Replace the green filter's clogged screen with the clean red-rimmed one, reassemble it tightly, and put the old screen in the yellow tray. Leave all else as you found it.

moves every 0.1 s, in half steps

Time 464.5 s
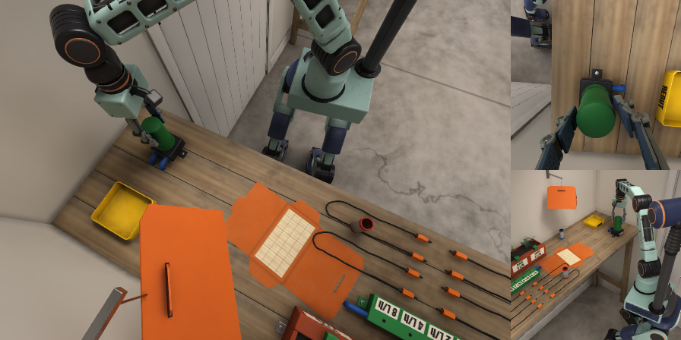C569 R429636332500600500479500402061e507556370

R500502500500610500500
R502502499499612498500
R500500500499612498500
R500500500500612500500e506500490
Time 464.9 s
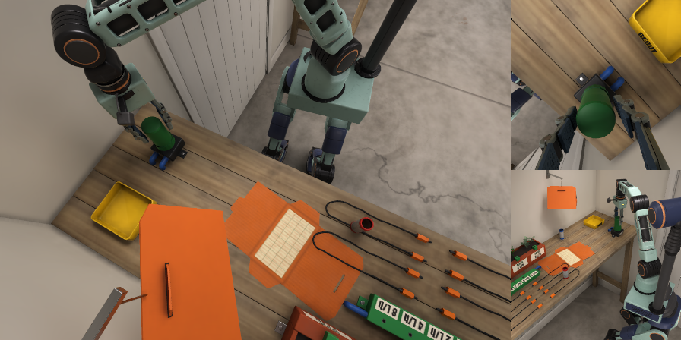C569 R429636331500600500413500451061e508557366

R500502500500612500500
R501500502500612500500
R500500500500610500500
R500500500500598500500
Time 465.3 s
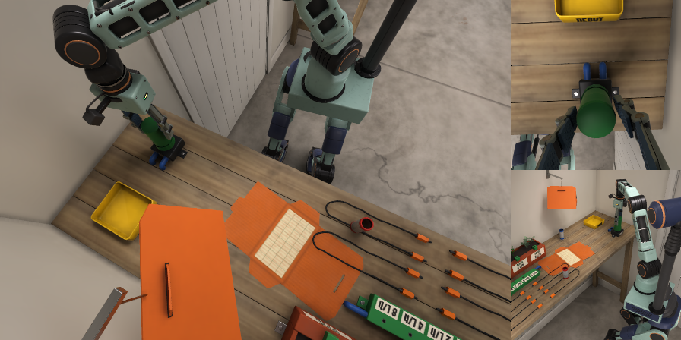C569 R429636332500600500405500532061e510557363

R500502500500582500500
R500500500500548500500
hold
R500500500500502500500
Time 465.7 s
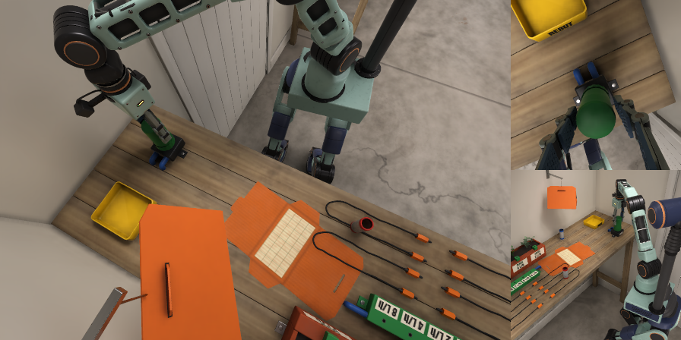C569 R429636332500600500419500559061e511557361

hold
R500500500500500500480
hold
hold
hold
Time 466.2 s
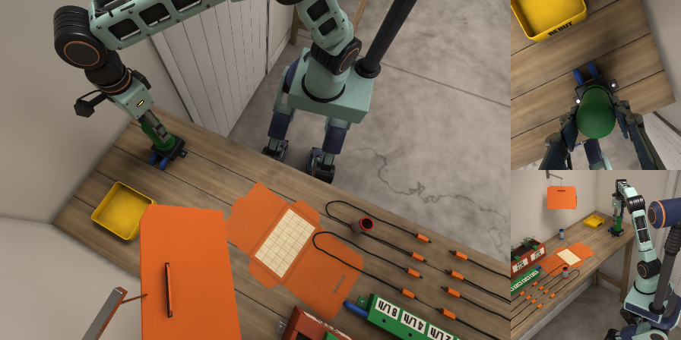C569 R429636332500600500419500559051e511557361

R500500500500496500500
R500500500500476500500
R500500500500452500500
R500500500500422500500
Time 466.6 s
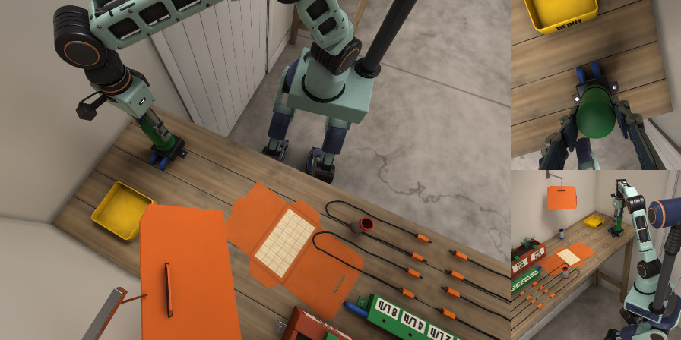C569 R429636332500600500410500543050e510557362

R500500500500396500500
R500498500500384500500
R500498500501384502500
R500498500501384502500
